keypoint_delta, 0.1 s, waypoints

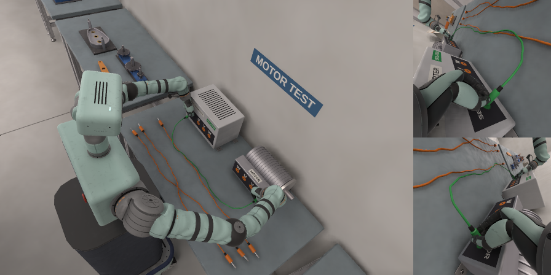R 381 1140 545, 26 97 1, -57 14 81, 8, tips 15 27 104, 16 48 106, 4 48 105. L 36 1134 1056, 10 97 24, -57 -14 81, 0, tips 13 -34 103, 17 -44 104, 4 -42 102. Base. Camera 1208, 10 78 62, 99 -12 0

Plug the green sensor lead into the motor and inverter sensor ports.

R505501503495501506504499492t495524490i500480491m500492496 L501502500488498511505502487t500510501i501489501m500488502 B501500500
